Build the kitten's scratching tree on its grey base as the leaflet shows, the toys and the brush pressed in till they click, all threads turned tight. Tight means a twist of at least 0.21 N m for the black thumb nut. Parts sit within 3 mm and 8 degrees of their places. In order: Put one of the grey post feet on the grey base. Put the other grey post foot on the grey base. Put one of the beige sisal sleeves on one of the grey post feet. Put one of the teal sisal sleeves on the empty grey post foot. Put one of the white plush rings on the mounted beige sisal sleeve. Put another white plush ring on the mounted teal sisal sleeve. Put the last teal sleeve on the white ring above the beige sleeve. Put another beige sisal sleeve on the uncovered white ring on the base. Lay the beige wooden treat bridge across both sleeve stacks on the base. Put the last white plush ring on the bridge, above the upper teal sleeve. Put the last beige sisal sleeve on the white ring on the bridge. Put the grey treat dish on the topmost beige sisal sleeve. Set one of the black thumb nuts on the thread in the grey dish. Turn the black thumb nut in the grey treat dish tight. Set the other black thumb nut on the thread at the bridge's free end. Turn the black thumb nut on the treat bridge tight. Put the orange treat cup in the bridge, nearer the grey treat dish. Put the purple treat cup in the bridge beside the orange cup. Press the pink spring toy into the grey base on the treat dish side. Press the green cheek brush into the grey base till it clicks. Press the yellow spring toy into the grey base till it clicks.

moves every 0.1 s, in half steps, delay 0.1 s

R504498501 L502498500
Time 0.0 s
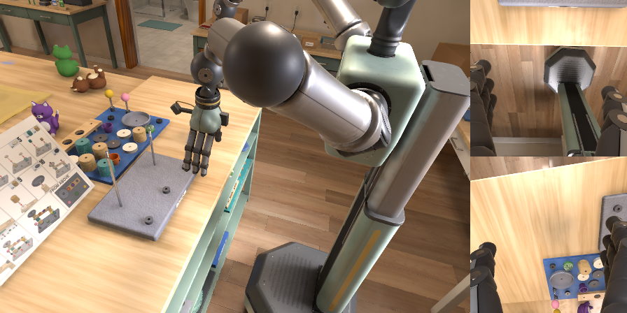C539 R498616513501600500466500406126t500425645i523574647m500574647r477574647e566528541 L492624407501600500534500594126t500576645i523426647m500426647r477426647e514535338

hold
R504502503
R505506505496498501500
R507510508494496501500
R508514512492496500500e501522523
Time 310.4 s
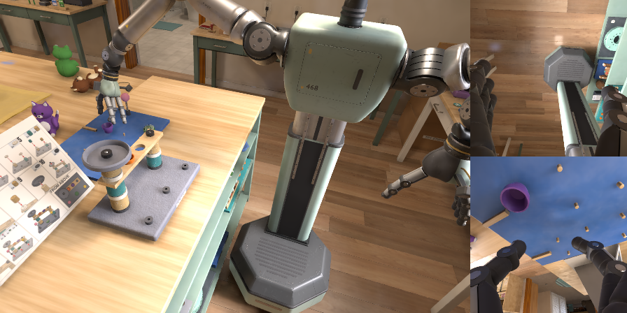C539 R380663509477594475574500432055t500463645i523602629m500536646r477603629e459546526 L616617363500600501405500532126t500576645i523426647m500426647r477426647e685528386

R481538541
R491522523
hold
R504498501500500500500
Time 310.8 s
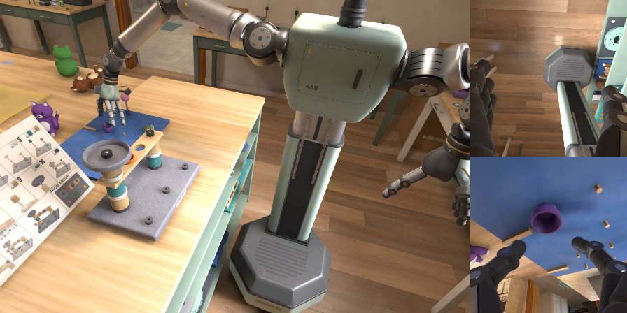C539 R375671519477594475574500432055t500463645i523602629m500536646r477603629e455556526 L616617363500600501405500532126t500576645i523426647m500426647r477426647e685528386

hold
hold
R502522502
R502546502
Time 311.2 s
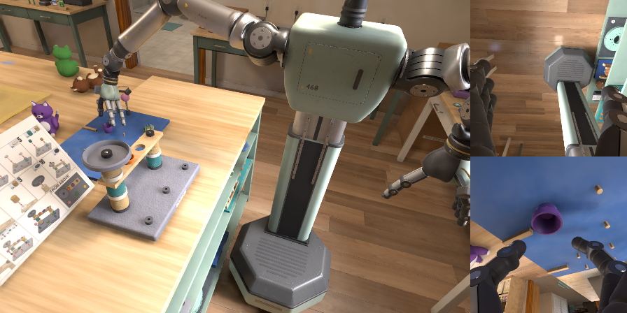C539 R375671519477594475574500433055t500463645i523602629m500536646r477603629e455556526 L616617363500600501405500532126t500576645i523426647m500426647r477426647e685528386

R502548500
R502534500
R502516500
R504502501
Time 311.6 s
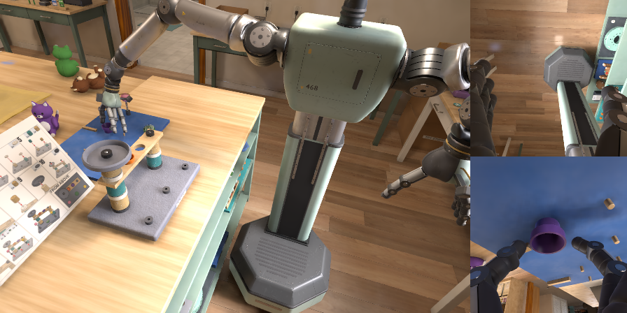C539 R375681519477594475574500433055t500463645i523602629m500536646r477603629e453563524 L616617363500600501405500532126t500576645i523426647m500426647r477426647e685528386

hold
hold
Rt500502500m500498500
Rt500505500m500495500
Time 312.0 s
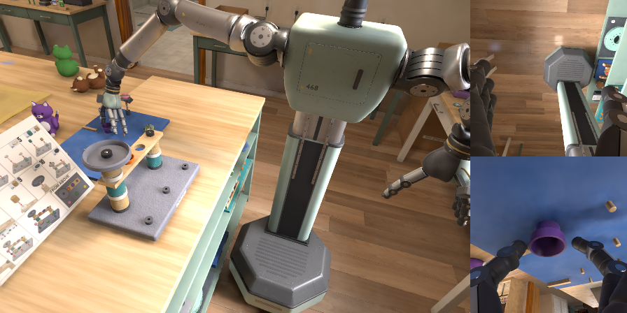C539 R375681519477594475574500432055t500463645i523602629m500536646r477603629e453564524 L616617363500600501405500532126t500576645i523426647m500426647r477426647e685528386

hold
Rt500505500m500495500
Rt500505500m500495500
Rt500505500m500495500
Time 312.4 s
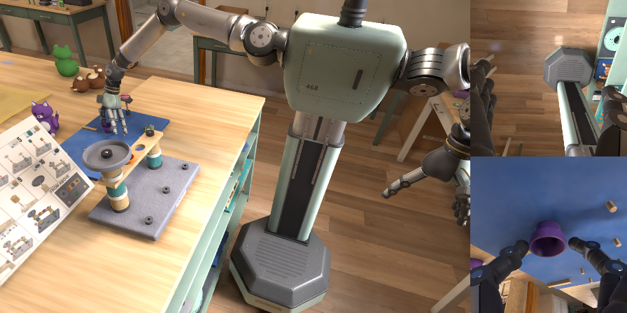C539 R375682519477594475574500433047t500467645i523602629m500531647r477603629e453564524 L616617363500600501405500532126t500576645i523426647m500426647r477426647e685528386

Rt500505500m500495500
Rt500502499m500497499
Rt500504499i500497503m500492498r500497503
Rt500508498i500494505m500487496r500494505
